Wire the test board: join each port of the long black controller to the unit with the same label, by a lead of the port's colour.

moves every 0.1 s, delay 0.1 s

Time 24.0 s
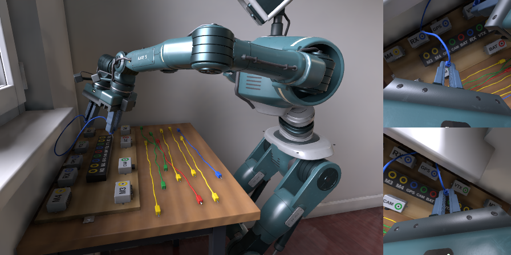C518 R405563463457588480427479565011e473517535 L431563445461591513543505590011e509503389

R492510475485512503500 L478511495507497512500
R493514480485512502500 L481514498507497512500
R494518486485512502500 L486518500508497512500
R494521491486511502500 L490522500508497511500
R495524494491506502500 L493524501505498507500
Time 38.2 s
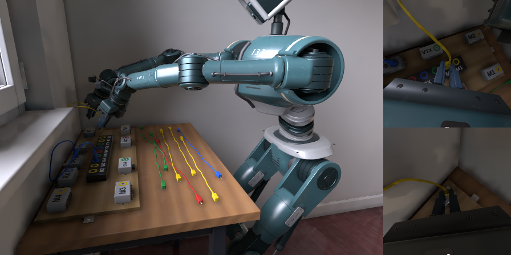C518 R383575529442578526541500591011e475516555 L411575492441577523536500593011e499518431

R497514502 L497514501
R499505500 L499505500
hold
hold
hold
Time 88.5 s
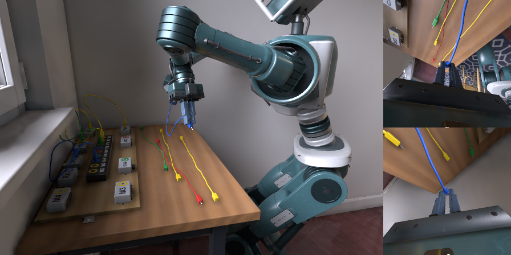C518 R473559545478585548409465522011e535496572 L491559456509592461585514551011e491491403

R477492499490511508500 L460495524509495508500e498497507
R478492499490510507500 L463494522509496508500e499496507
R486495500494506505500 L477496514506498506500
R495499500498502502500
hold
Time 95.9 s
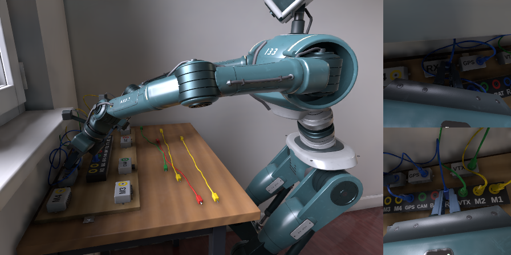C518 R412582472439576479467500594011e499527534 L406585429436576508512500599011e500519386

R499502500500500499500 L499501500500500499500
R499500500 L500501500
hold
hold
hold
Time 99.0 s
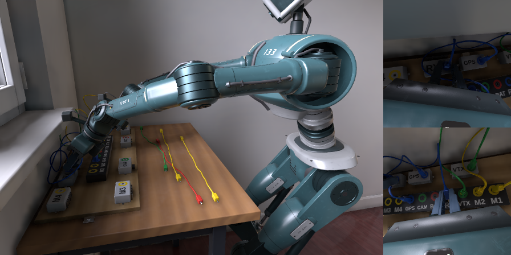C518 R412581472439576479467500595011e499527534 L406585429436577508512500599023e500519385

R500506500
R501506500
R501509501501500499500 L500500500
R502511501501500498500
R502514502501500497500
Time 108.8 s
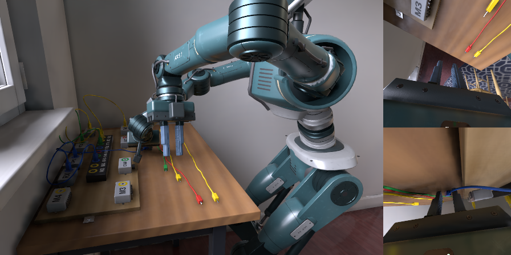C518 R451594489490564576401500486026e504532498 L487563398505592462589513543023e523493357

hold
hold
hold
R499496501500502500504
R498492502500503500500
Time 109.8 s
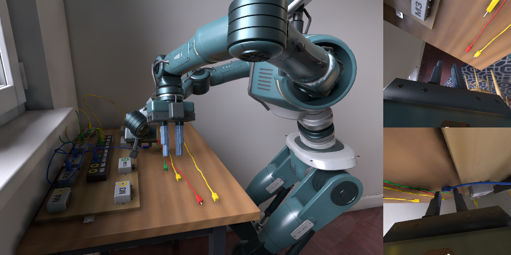C518 R450591491494564577400500492030e504531499 L487563398505592462589513543023e523493357

hold
R499500503497503500504
R499500505494507500500
R499499506493509500500
R500500505493508500500
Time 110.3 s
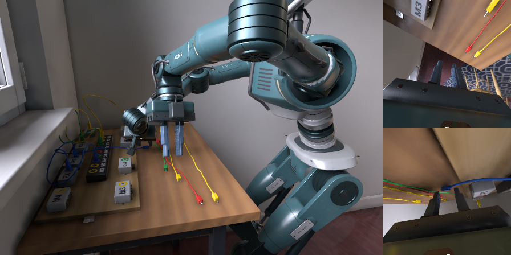C518 R450591493500569572400500501034e503530501 L487563398505592462589513543023e523493357

R500503504496505500500
R500507502
R501509499
R500508499
R500505500
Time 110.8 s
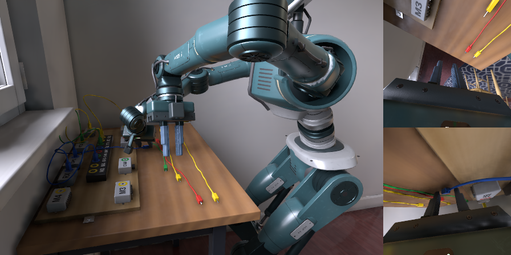C518 R450594494503572569400500505034e503532501 L487563398505592462589513543023e523493357

hold
R500501501499500500466
hold
R500501501500500499500
R501501500
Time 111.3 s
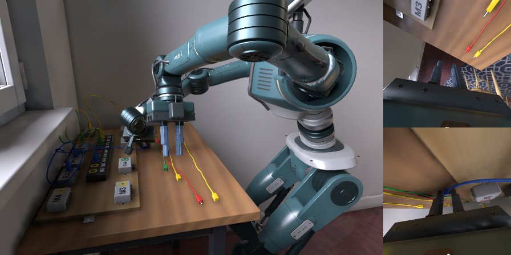C518 R450594494503572569400500505011e503532501 L487563398505592462589513543023e523493357

hold
hold
hold
hold
R500488500e496488504
R499474500499501501500
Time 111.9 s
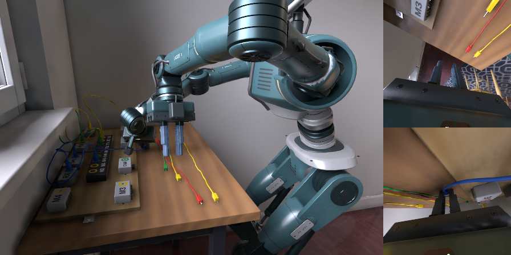C518 R450593494503572569400500505011e503530502 L487563398505592462589513543023e523493357

R498468500495505504500
R497469499490509507500
R495470498487511509500
R493472496487511510500
R492474495487511509500
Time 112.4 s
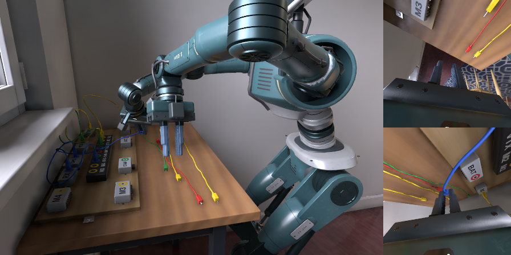C518 R449576493502583555403489520011e498517516 L487563398505592462589513543023e523493357

R490475494487511509500
R490475494488512509500e500482515
R490475495488512510500e500482516
R488477494487511510500
R487480493487511509500
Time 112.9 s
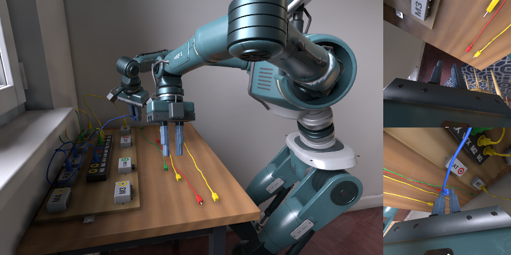C518 R443563490495594534412480544011e498508525 L487563398505592462589513543023e523493357

R484485491487511509500 L500499500
R481491489488511510500
R479496488488511510500
R478499487487511510500
R477502487487511510500
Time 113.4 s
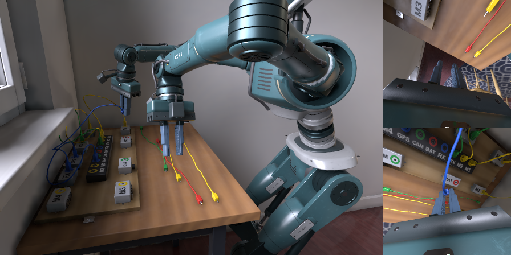C518 R433558484483598513428479566011e498507527 L487563398505592462589513543023e523493357

R477504486487511510500
R478508487488511509500
R479511487488511510500
R480514488487511510500
R482516490487511510500e500510508
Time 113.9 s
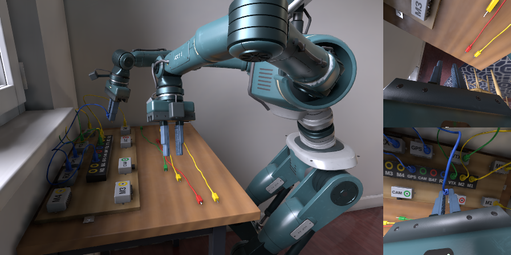C518 R420563476464593493449487585011e498513527 L487563398505592462589513543023e523493357

R484519492487511510500
R486520493487511510500
R489522495488511510500
R491523497489510509500
R493525497493506506500
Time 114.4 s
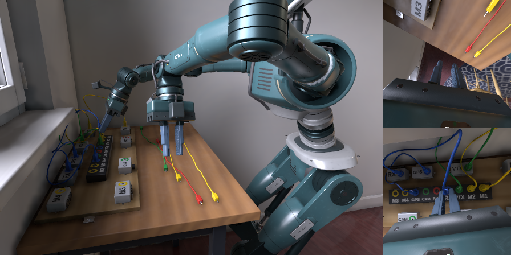C518 R414573473448583482466498594011e498521533 L487563398505592462589513543023e523493357

R494524498
R497515498
R499505500500500500500
hold
hold
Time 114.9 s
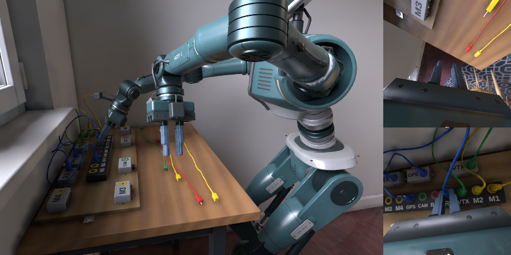C518 R412580473445582481468500595011e499525531 L487563398505592462589513543023e523493357

R500503499
R500505499
R500506500
R500506500
R500506500
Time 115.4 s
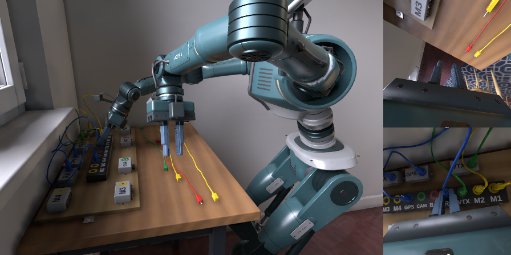C518 R412583473446582481468500595011e499527531 L487563398505592462589513543023e523493357

R500506500
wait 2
R501504500
hold
R501505501
R501507501
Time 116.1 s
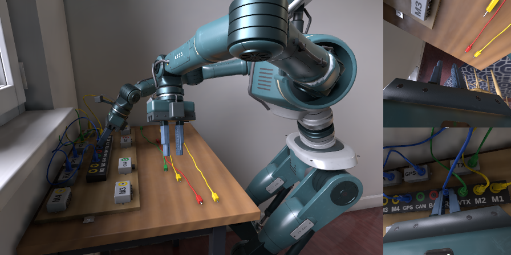C518 R412583472445581481468500595011e499527531 L487563398505592462589513543023e523493357

R501510501
R501507500
R501502500500500499510
R500501500500500499506
hold
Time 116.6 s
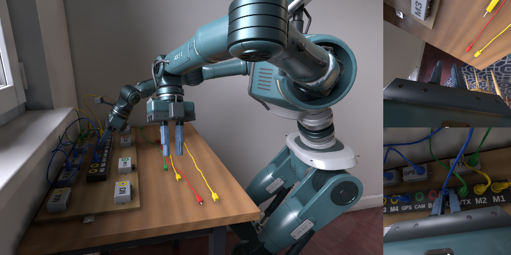C518 R412585473445581481468500595017e499528531 L487563398505592462589513543023e523493357

hold
hold
R500496500
R500493500500500500483
hold
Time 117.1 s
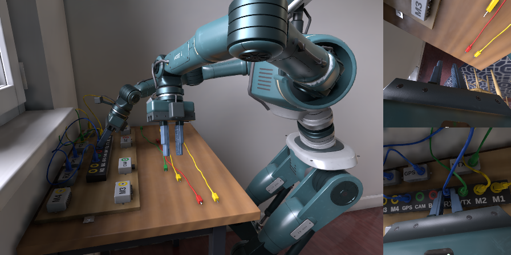C518 R412583473445582481468500595012e499527531 L487563398505592462589513543023e523493357

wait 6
R500496500
hold
hold
hold
R500498500
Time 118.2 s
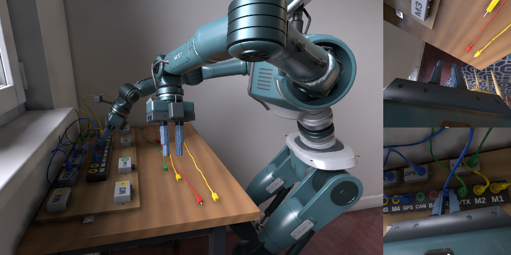C518 R412583473446582481468500595011e499527530 L487563398505592462589513543023e523493357

R501501500
R501504500500500500500
R501506501501500499500
R501509501
R502512501501500498500
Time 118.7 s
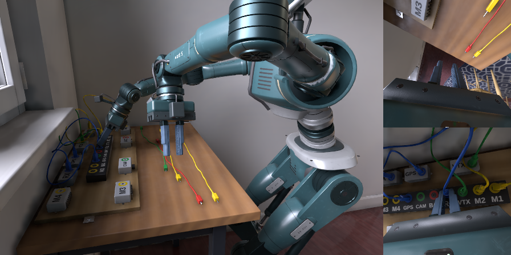C518 R412583472445582481468500595011e499527530 L487563398505592462589513543023e523492357

R502513502
R503515502501500497500e500502497
R503517502502500496500
R503519503
R504521503502501496500
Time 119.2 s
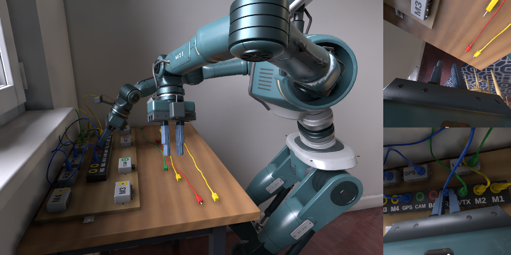C518 R412584473446582482467500595011e499527530 L488563398505592462589513543023e523493357

R504523503502501495500
R505522504
R505524504502500494500
R505526504
R498502500500500500500
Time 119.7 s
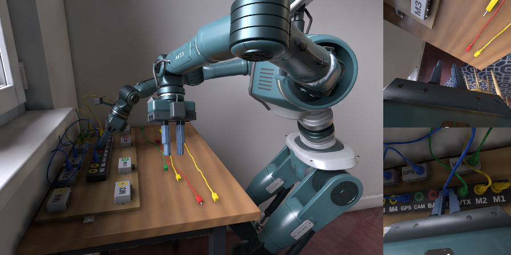C518 R412585473446582482468500595011e499528529 L488562398505593462589513543023e523493357

hold
hold
hold
hold
hold
R500501500500500500500
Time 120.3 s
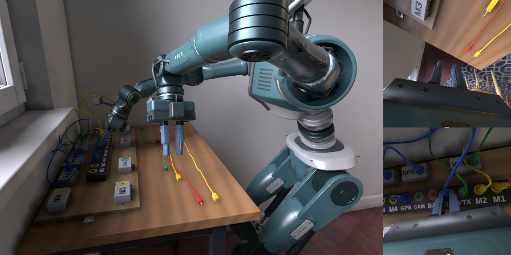C518 R412585473446582482468500595011e499528529 L487563398505592462589513543023e523493357

hold
hold
hold
R500500500
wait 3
R500500500500500500512
hold
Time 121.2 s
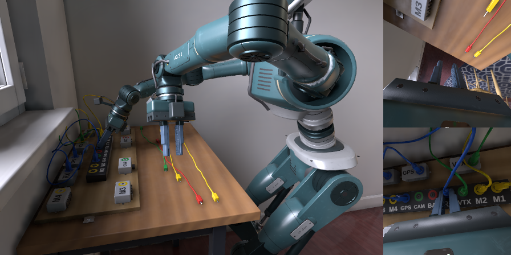C518 R412585472446582482468500595012e499528529 L487563398505592462589513543023e523493357

hold
hold
R501499501 L500501501
R506488503 L500503507499500499500
R512477505 L499505513499501498500
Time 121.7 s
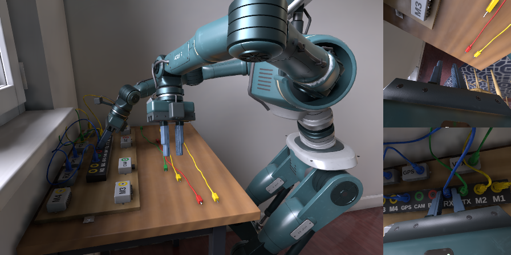C518 R414581473446582482468499595023e499526531 L487564400506592461589512543023e521493358

R515472508504495498500 L499506516499501498500
R517474511509489495500 L499507516498501498500
R518478516512487494500 L499507516498501498500
R519484522512487493500 L499506517499501498500
R519488527512486493500e503485518 L499506517499500498500
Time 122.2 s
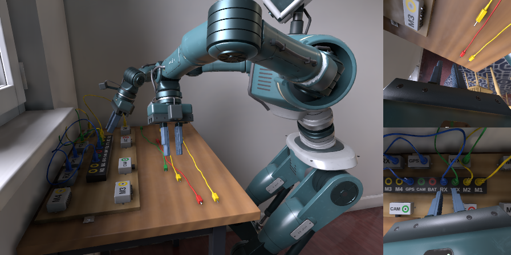C518 R424570482457590488449487585023e500517541 L487567409509591459591510541023e514493366

R519490529512486493500e504485519 L499507516498500498500e491500510
R519493530512487493500e505487519 L500507516498501498500e489500517
R520495530512487493500 L499507516498501498500
R520497531512487493500 L499506516499501498500
R520498531511488493500 L499506516499501498500
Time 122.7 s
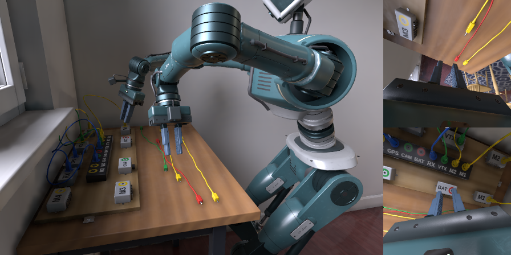C518 R434567497469595499430478568023e503511551 L486570416511589456591508540023e507495376

R520499531511488493500 L499506516499501498500
R520500532512487493500 L499507516498501498500
R520501531512487493500 L499507516
R520501531512487493500e509491516 L499506516499500498500
R519503531512487494500 L499506516499500498500
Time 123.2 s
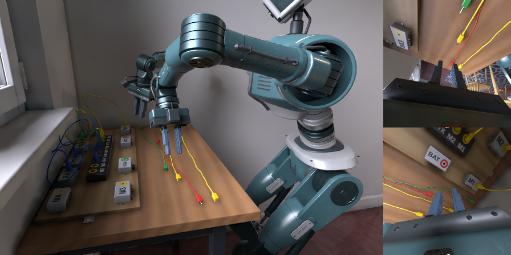C518 R445567514480597514413476544023e507508561 L486574425514587453592506539023e502498385

R519505530512487494500 L499507516498501498500
R519510529512487493500 L499507516498501498500
R518513528512487493500 L499507516499501498500
R518516528512488493500 L499506516499501498500
R518517527512488493500 L499507516498501498500
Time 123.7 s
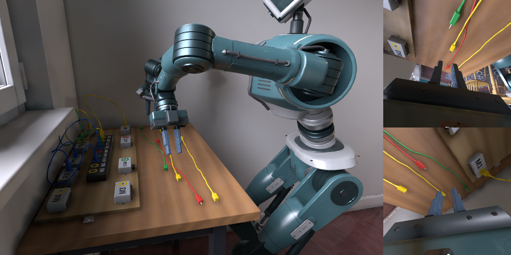C518 R455573530486594532403480516023e511508568 L486577434517585451593503537023e499501395

R516517525512487494500 L499508514498501498500
R513518521512487494500e502501503 L500510512499501498500
R509518514512487493500 L500512508499500498500
R506518508512487493500 L499515505498500498500e498508512
R503520504511487493500 L500518502498501498500e498509511
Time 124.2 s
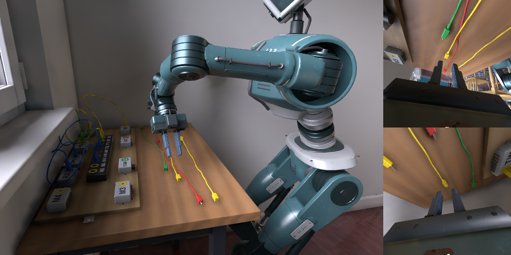C518 R462583539488586549401492489023e511510568 L485583440520583447593501536023e497506404

R501519501510488494500 L500518501
R500511500507493497500 L500512500500501499500
hold
R500500500 L500500500500500500500
hold
hold
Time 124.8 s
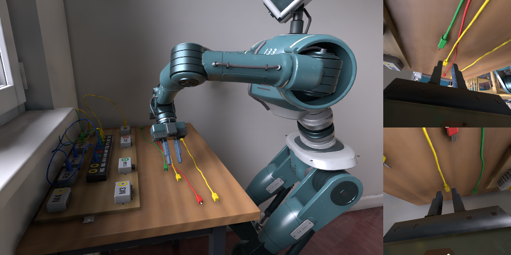C518 R462588540487582556403499478023e508512564 L485588440521582446594500535023e496510406

hold
R500501500
hold
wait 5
R499503503505499501500 L502504493495501499497
R498505507509499502500 L504509486491503497500
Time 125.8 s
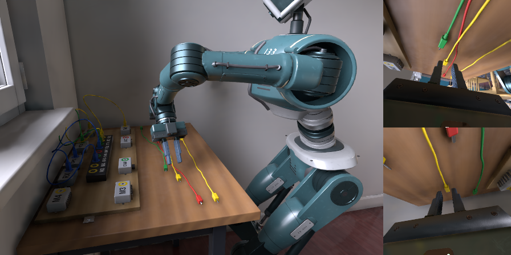C518 R462588540486581557403499478023e508512563 L485588439521582446594500535023e496510406

R498506509511499502500 L505511484489504496500
R498506509511499502500 L505510485489504496500
R499507507511499503500 L505510487489503496500
R499508506511499503500 L504510489489503497500
R499509506507499501500 L502510491493502498500
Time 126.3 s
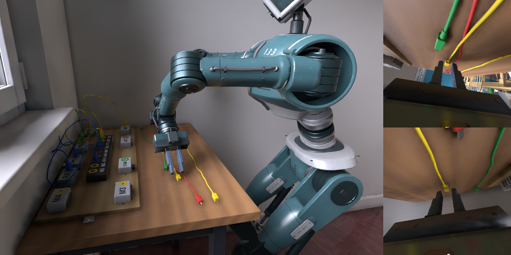C518 R461592545481566573403500476023e505516557 L488595431522566428596500529020e496516412

R499509504 L501509494
R499505503 L501508496
hold
R500501500
R500501500500500500477 L501508496501500500480
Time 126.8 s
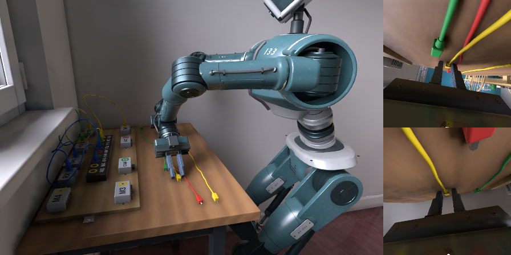C518 R461594546481564574403500475023e505518557 L488595430522564426596500528020e496518413

hold
hold
hold
hold
hold
R500487496 L500494500e499491500
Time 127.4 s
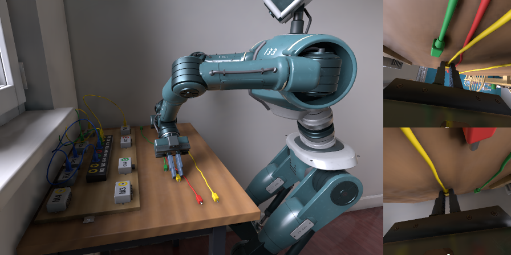C518 R461594546481564574403500475011e505518557 L488595430522564426596500528011e496518413

R501474492499501500500 L499481503501499501500
R499466488494505503500e503477505 L496470505504496506500
R498467485489509506500 L494468504507492511500
R495468479487511507500 L490469499509490513500
R492469474486511507500 L486471496509489513500
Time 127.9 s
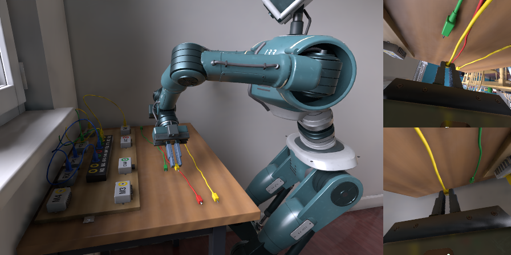C518 R460579538484573567401490486011e506509559 L485582431519573434592510538011e497505405

R490469470486511508500 L483472493508489513500
R488470467486511508500 L481472491508489513500
R488472465486511507500 L481472490509490513500e510477475
R487474463486511507500 L480473490509490513500
R487479462486511508500 L479476489508489513500
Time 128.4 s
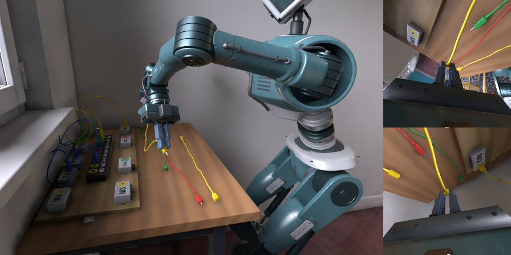C518 R454564522484585551403477509011e504503554 L477568427512585449580522556011e502493391

R487486460486511508500 L477480488508489513500
R486492459486511507500e494498480 L475485487508490514500
R485496457486511507500 L472491486508490514500
R485498456486511508500 L470496485509490514500
R485500455486511508500 L469499485509490513500
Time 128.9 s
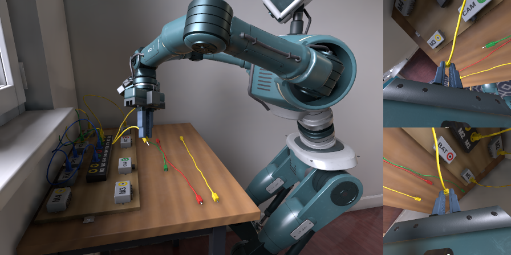C518 R447558500480593531412470535011e501504542 L463559421498594465560529574011e507491379

R485501455486511508500 L469500484508490513500e507502485
R485501455486511508500 L468501484508490514500e506502487
R485501456485511508500 L468501484508490514500
R485502455485511508500 L469502484509489513500
R484504456486511508500 L469504484509489514500
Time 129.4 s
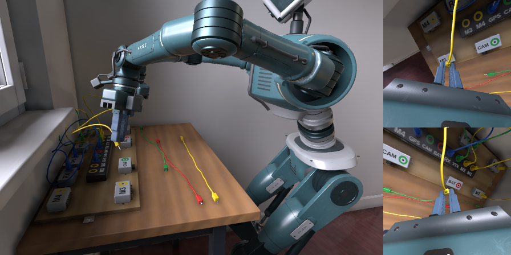C518 R438558476471595510426471561011e498508529 L446560413480596478537528588011e510494372

R485506456486511508500e499508474 L469505485508490514500
R485507456486511508500e501507474 L470508485508490514500
R485509456486510508500 L470509485508490514500
R486510458486510508500 L471511485508490513500
R486511461486511508500 L473512487509490514500
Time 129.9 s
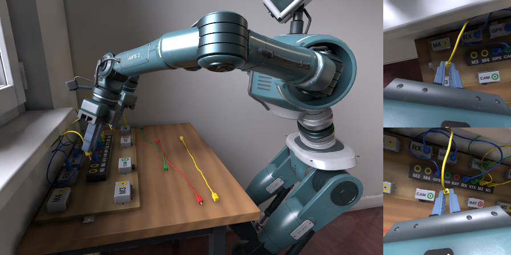C518 R430562452458590493444480581011e499514514 L429563405460591488513519597011e511500368

R487514467486511508500 L477515489509490514500e501510495
R489517473486511508500 L481517491508490514500e501509496
R490520483486511508500 L485519495508490514500e501514495
R491523490487511508500 L489523497508490512500e500518496
R493525495492507505500 L492524498505494508500e498515500
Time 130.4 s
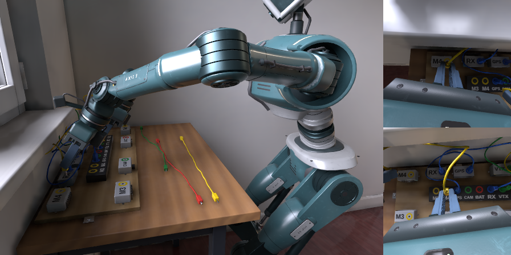C518 R423570437442579481464497593011e500522508 L418573400440580493491503600011e511507365

R494524497 L494523499
R496514499 L496514500
R499505500
hold
hold
